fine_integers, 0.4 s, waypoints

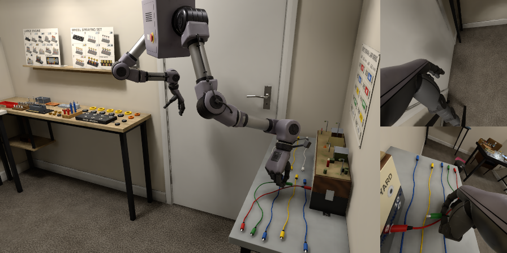R 274 -568 45, 24 -8 -97, -93 -30 -21, 0, tips 14 37 108, 21 52 110, 5 45 63, -12 43 56, -28 40 51. L 90 281 137, -49 3 -87, -87 2 49, 96, tips 15 12 123, 26 -105 124, 5 -106 125, -16 -106 122, -40 -102 103. Base. Camera -380 -1298 646, 32 88 -35, 93 -35 -3
27380,-56814,4464,-24442,18045,-3725,0,1418,3725,10766,2131,5215,10962,500,4517,6254,-1174,4260,5615,-2775,4018,5086,8999,28057,13665,19219,-19698,-5331,9600,1501,1200,12308,2592,-10544,12443,500,-10620,12530,-1612,-10637,12167,-3973,-10203,10318,0,0,0

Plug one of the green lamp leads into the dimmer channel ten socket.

27386,-56789,4457,-24461,18018,-3727,12,1622,4044,10645,2131,4715,10762,500,4517,6354,-1174,4260,5715,-2775,4018,5186,9029,28039,13668,19218,-19696,-5331,9600,1500,1195,12310,2592,-10540,12444,500,-10617,12531,-1612,-10636,12167,-3972,-10202,10319,11,-9,3
